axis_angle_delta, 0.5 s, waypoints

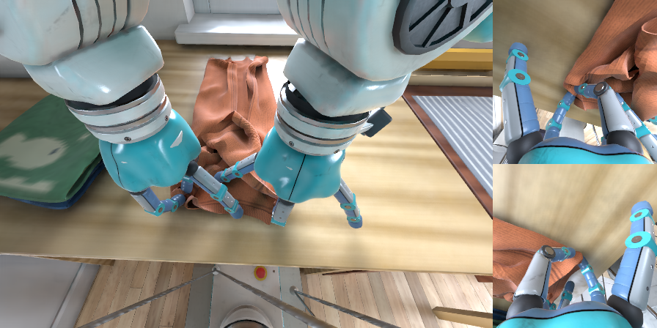R 240 -48 12, -7 3 -100, -94 34 7, 7, tips 0 -8 120, 91 0 113, 0 12 123, -91 0 113. L 250 88 14, -6 -1 -100, 94 -35 -5, 2, tips 0 8 121, 83 0 118, 0 -8 120, -81 0 119. Base. Head 0 56. Camera 148 0 238, 56 0 -83, 0 -100 0

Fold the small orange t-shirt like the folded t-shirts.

right position: 0.3 -0.1 -0.1; rotation: -0.79 0.37 -0.48 0.1; gripper: 0.0; thumb: 0.0 1.5 -0.8; index: -0.3 0.0 0.3; middle: 0.0 -2.6 -1.9; ring: 0.4 0.0 0.4
left position: 0.4 -0.1 -0.2; rotation: 0.55 -0.05 0.84 0.1; gripper: 0.0; thumb: 0.0 -1.6 -1.0; index: 0.3 0.0 -0.2; middle: 0.0 2.1 -1.6; ring: -0.3 0.0 -0.1
base: 0.0 0.0 0.0
